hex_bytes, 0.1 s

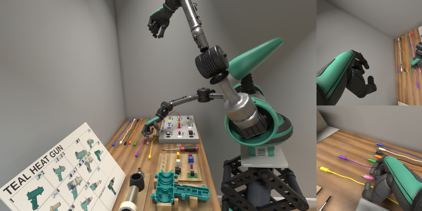R -68 495 1041, -1 87 -49, -100 1 4, 12, tips 18 28 106, 18 66 107, 6 43 74, -10 40 66, -21 39 59. L -7 -62 937, -39 92 -6, 42 12 -90, 11, tips 18 -28 106, 18 -65 108, 6 -43 75, -10 -40 66, -21 -39 60. Base. Camera 536, -1 27 96, 100 5 0

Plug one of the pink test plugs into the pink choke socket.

7C387186F8277F77A4DFA800800800800800800800800800800800800800800800800800800800800800E2C800800800800800800800800800800800800800800800800800800
